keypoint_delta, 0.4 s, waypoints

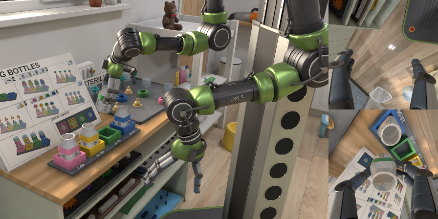R -192 444 1077, -28 96 -8, 40 4 -91, 44, tips 0 -30 145, 12 31 146, -12 31 146. L 51 544 711, -30 95 -5, 94 30 16, 126, tips 0 75 145, 12 -74 147, -12 -74 147. Base. Camera 592, 2 41 91, 100 -5 0

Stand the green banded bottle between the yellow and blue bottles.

R485499440537511485561509537t500515496i500487497m500487497 L500500500 B500500500
